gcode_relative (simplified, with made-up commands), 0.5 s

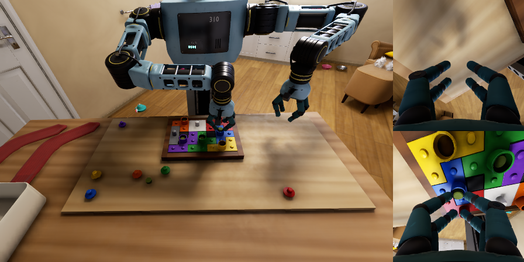R 354 56 76, -24 6 -97, -24 -97 0, 19, tips 19 -18 131, 19 17 131, -19 11 129, -19 -10 129. L 356 293 118, -3 3 -100, -68 -73 0, 28, tips 19 22 131, 19 -22 131, -19 -22 131, -19 22 131. Base. Camera 881 -23 522, -74 -3 -67, 0 100 -4

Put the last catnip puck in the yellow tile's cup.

T1 G91 G1 X19.4 Y-23.7 Z15.7 A-0.1 B-0.6 C-4.1 S30.5
T1 M100 (thumb) 0.0 -2.8 0.6
T1 M100 (index) 0.0 3.5 0.8
T1 M100 (middle) 0.0 8.5 2.3
T1 M100 (ring) 0.0 -9.8 1.9
